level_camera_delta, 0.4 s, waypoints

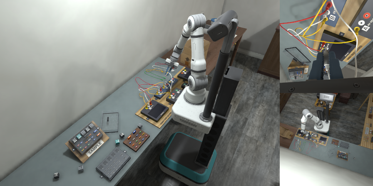R 192 1031 1342, -41 84 -36, 90 31 -31, 9. Base. Camera 1279, -3 68 73, 100 4 0

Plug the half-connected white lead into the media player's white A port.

R560574459467525492491 B500500500
